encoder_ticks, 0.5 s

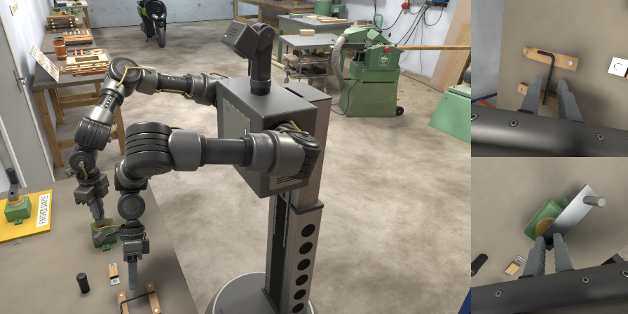R joints 111 -2 -129 77 -56 29 26, 589 -61 108, 0 0 -100, -59 -81 0, 14. L joints 107 1 -134 101 -75 1 0, 530 215 55, 18 49 -85, -2 -87 -50, 24. Torso joints 763. Base. Camera 524 908 807, -34 -80 -50, -92 40 0
3311,2031,581,2926,1416,2374,2346,14,3266,2056,518,3193,1200,2062,2051,24,763,0,0,2048

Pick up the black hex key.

3314,2031,578,2931,1423,2373,1587,14,3267,2057,519,3194,1199,2062,2051,24,762,0,0,2048
